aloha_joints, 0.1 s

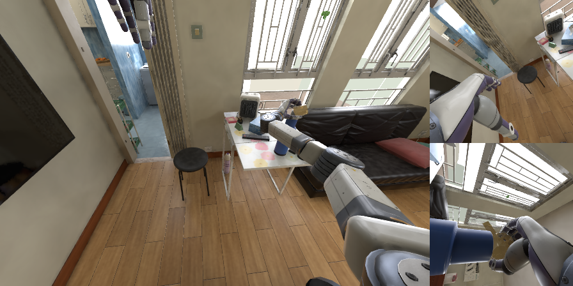R joints 67 45 -65 54 -29 -76 31, 677 -657 1028, -23 -97 -12, 86 -26 44, 50, tips 15 11 125, 21 77 126, 4 77 125, -13 71 121, -28 72 109. L joints 144 12 -92 72 106 -96 60, 485 -6 1349, 0 0 -100, -100 0 0, 96, tips 15 12 123, 21 -106 124, 4 -106 125, -13 -107 122, -28 -104 102. Torso joints 632. Camera 133 -26 1357, 76 -24 -61, -30 -95 0
[2.521, 0.206, -1.613, 1.249, 1.848, -1.683, 1.052, 1.00, 0.015, 0.012, 0.123, 0.021, -0.106, 0.124, 0.004, -0.106, 0.125, -0.013, -0.107, 0.122, -0.028, -0.104, 0.102, 1.166, 0.789, -1.127, 0.939, -0.503, -1.335, 0.541, 0.53, 0.015, 0.011, 0.125, 0.021, 0.077, 0.126, 0.004, 0.077, 0.125, -0.013, 0.071, 0.121, -0.028, 0.072, 0.109, 0.632]

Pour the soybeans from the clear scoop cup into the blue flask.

[2.521, 0.207, -1.613, 1.249, 1.848, -1.683, 1.052, 1.00, 0.015, 0.012, 0.123, 0.021, -0.106, 0.124, 0.004, -0.106, 0.125, -0.013, -0.107, 0.122, -0.028, -0.104, 0.102, 1.166, 0.788, -1.128, 0.939, -0.505, -1.336, 0.539, 0.38, 0.015, 0.025, 0.124, 0.021, 0.069, 0.125, 0.004, 0.072, 0.124, -0.012, 0.071, 0.122, -0.027, 0.073, 0.109, 0.632]
